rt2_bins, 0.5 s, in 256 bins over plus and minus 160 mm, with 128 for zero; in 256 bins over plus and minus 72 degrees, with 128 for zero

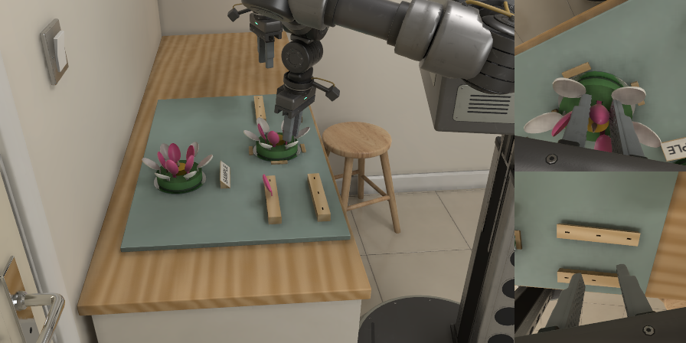R 526 -280 164, 0 0 -100, 53 -85 0, 38. L 429 -37 69, 13 -7 -99, 41 91 -1, 23. Base. Camera 299 1152 679, 15 -84 -51, -99 -16 -3

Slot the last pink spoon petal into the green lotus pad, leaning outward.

0 128 128 128 128 128 128 166 128 128 136 128 128 128 168 128 128 128
